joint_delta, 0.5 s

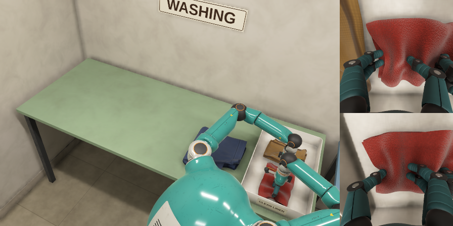R joints 124 46 -75 113 98 -89 59, 417 -12 32, 0 0 -100, 82 58 0, 44, tips 0 -30 144, 12 32 146, -12 29 145. L joints 128 52 -85 95 -78 84 -76, 529 63 31, 0 -1 -100, -83 -56 1, 50, tips 0 31 144, 12 -36 146, -12 -36 146. Torso joints 318. Base. Camera -502 -515 1297, 38 65 -66, 88 -47 3

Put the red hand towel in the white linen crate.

R498506501513500501507484t500507499i500491501m500492500 L496501500482499502486478t500490499i500512499m500512500 B500500500
